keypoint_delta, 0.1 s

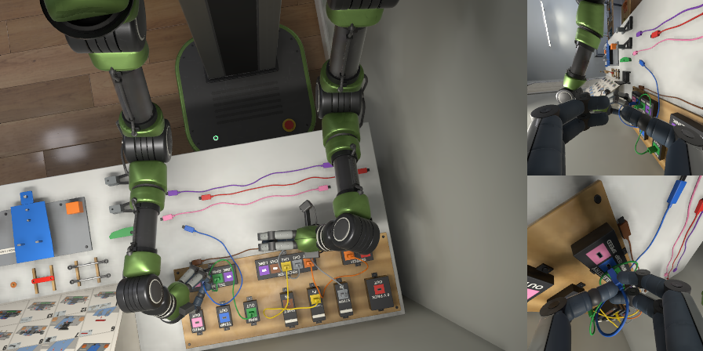R -130 1347 -159, 56 78 27, 10 -39 91, 0, tips 0 -5 128, 12 11 133, -12 -2 127. L -3 1247 -57, -95 29 -9, 30 95 -6, 14, tips 0 16 129, 12 -15 131, -12 -15 131. Base. Camera 1401, 0 100 8, 100 0 0

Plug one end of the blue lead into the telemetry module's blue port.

R500504499500500502499500502t500517486i500479487m500493494 L500500500501504500499496500t500500500i500500500m500500500 B500500500
